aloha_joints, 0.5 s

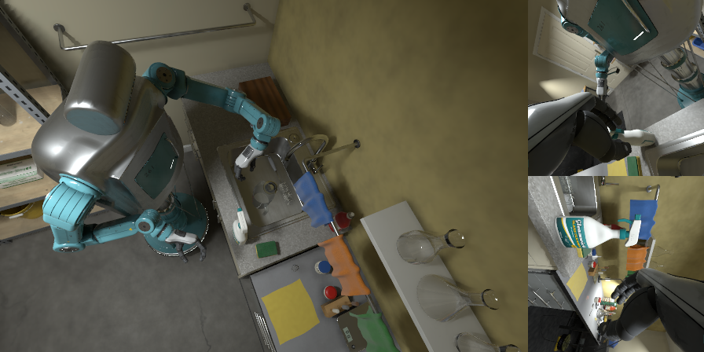R joints -24 18 -24 139 -41 -58 -7, 347 -239 215, 51 -59 -63, 84 50 21, 45, tips 15 16 125, 21 77 125, 4 77 126. L joints 54 32 -37 101 92 -96 -68, 417 119 343, 23 -13 -97, 50 87 0, 34, tips 15 -22 124, 21 -71 126, 4 -71 126. Torso joints 545. Base. Camera 489 -304 1278, 0 42 -91, 93 33 15
[0.945, 0.555, -0.647, 1.768, 1.613, -1.678, -1.184, 0.35, 0.015, -0.022, 0.124, 0.021, -0.071, 0.126, 0.004, -0.071, 0.126, -0.415, 0.314, -0.413, 2.430, -0.713, -1.009, -0.114, 0.47, 0.015, 0.016, 0.125, 0.021, 0.077, 0.125, 0.004, 0.077, 0.126, 0.545, 0.000, 0.000, 0.000]

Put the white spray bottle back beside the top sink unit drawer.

[0.940, 0.563, -0.641, 1.776, 1.617, -1.677, -1.185, 0.35, 0.015, -0.023, 0.124, 0.021, -0.071, 0.126, 0.004, -0.070, 0.126, -0.417, 0.308, -0.421, 2.433, -0.725, -1.012, -0.116, 0.47, 0.015, 0.016, 0.125, 0.021, 0.077, 0.125, 0.004, 0.077, 0.126, 0.545, 0.040, -0.047, -0.071]
